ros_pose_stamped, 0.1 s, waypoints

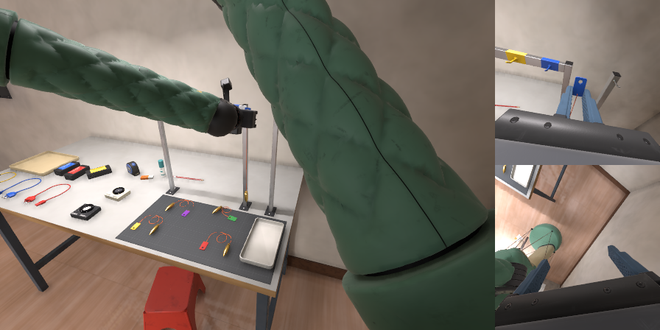R 220 -622 587, 0 0 -100, 0 -100 0, 110. L 785 -364 409, 68 -68 -27, -71 -70 0, 19. Camera 144 -45 627, 78 -40 -48, -45 -89 0
right_pose: {position: {x: 0.2201, y: -0.6216, z: 0.5866}, orientation: {x: -1.000, y: 0.000, z: 0.001, w: 0.001}}
right_gripper: {position: 0.1100}
left_pose: {position: {x: 0.7853, y: -0.3640, z: 0.4092}, orientation: {x: 0.736, y: -0.308, z: 0.556, w: 0.231}}
left_gripper: {position: 0.0189}

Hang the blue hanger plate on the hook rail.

right_pose: {position: {x: 0.2198, y: -0.6219, z: 0.5867}, orientation: {x: -1.000, y: 0.000, z: 0.001, w: 0.001}}
left_pose: {position: {x: 0.7970, y: -0.3517, z: 0.4092}, orientation: {x: 0.733, y: -0.305, z: 0.562, w: 0.234}}
left_gripper: {position: 0.0000}
